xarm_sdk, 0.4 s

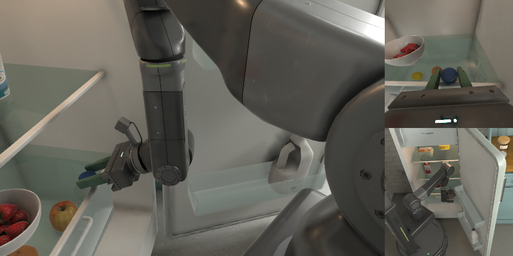R 575 31 38, 67 61 -42, 67 -74 0, 41. Camera 92 201 469, 58 -61 -54, -71 -70 3
arm.set_servo_cartesian([574.8, 31.0, 37.6, 179.8, -65.2, 42.5])
arm.set_gripper_position(316)

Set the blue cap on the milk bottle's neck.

arm.set_servo_cartesian([559.6, 16.1, 52.7, 179.2, -62.3, 41.4])
arm.set_gripper_position(286)
